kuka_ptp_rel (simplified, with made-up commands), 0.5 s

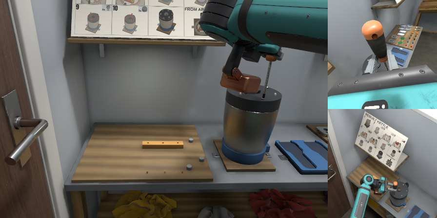R joints -46 -33 122 -65 82 -95, 411 69 348, 74 -53 -41, -58 -82 1, 26. Base. Camera -226 185 451, 89 22 -41, 25 -97 3

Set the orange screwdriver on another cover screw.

PTP_REL {A1 0.14, A2 4.60, A3 -2.43, A4 -0.04, A5 10.30, A6 6.94}
GRIP(16.0)
